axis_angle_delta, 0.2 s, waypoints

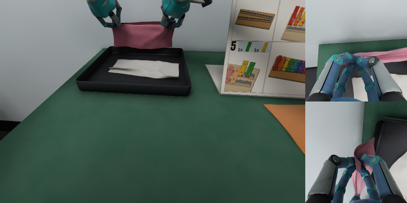R 717 -16 136, 72 15 -67, -56 70 -45, 4, tips 0 -8 120, 8 0 120, 0 9 120, -8 0 119. L 717 178 135, 72 -18 -67, 38 -71 60, 0, tips 0 5 122, 9 0 122, 0 -9 121, -5 0 122. Base. Head 4 40. Camera 162 6 226, 76 5 -64, 7 -100 0

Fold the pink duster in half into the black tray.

right position: -0.1 0.2 -0.7; rotation: 0.06 -1.00 0.06 0.3; gripper: 0.0; thumb: 0.0 1.2 -0.7; index: -2.2 0.0 -1.5; middle: 0.0 -2.1 -1.4; ring: 1.9 0.0 -1.3
left position: -0.2 -0.2 -0.7; rotation: -0.99 0.09 -0.05 0.5; gripper: 0.0; thumb: 0.0 -1.8 -1.4; index: -2.4 0.0 -1.8; middle: 0.0 2.3 -1.6; ring: 2.5 0.0 -1.9
head: 0.0 0.1
